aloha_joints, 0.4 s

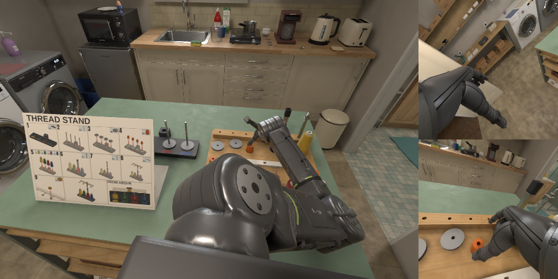R joints -50 14 80 101 33 -58 66, -15 -711 76, 37 -20 -91, -46 -89 0, 48, tips 13 -2 105, 12 81 105, 6 37 62, -8 34 55, -18 33 50. L joints -20 138 54 114 108 -70 61, 444 158 469, 0 0 -100, -100 0 0, 81, tips 13 10 103, 18 -89 104, 3 -90 105, -11 -90 102, -24 -88 86. Torso joints 819. Base. Head -80 42. Camera 63 -83 616, 13 -73 -67, -98 -17 0
[-0.341, 2.400, 0.944, 1.995, 1.887, -1.226, 1.064, 1.00, 0.013, 0.010, 0.103, 0.018, -0.089, 0.104, 0.003, -0.090, 0.105, -0.011, -0.090, 0.102, -0.024, -0.088, 0.086, -0.874, 0.243, 1.397, 1.764, 0.570, -1.020, 1.154, 0.59, 0.013, -0.002, 0.105, 0.012, 0.081, 0.105, 0.006, 0.037, 0.062, -0.008, 0.034, 0.055, -0.018, 0.033, 0.050, 0.819, 0.000, 0.000, 0.000, -1.397, 0.735]

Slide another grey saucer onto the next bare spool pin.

[-0.352, 2.406, 0.942, 1.984, 1.885, -1.222, 1.059, 1.00, 0.013, 0.010, 0.103, 0.018, -0.089, 0.104, 0.003, -0.090, 0.105, -0.011, -0.090, 0.102, -0.024, -0.088, 0.086, -0.870, 0.249, 1.394, 1.766, 0.561, -1.026, 1.160, 0.59, 0.013, -0.001, 0.105, 0.012, 0.081, 0.105, 0.006, 0.037, 0.062, -0.008, 0.034, 0.055, -0.017, 0.032, 0.050, 0.819, 0.062, 0.001, -0.002, -1.397, 0.734]
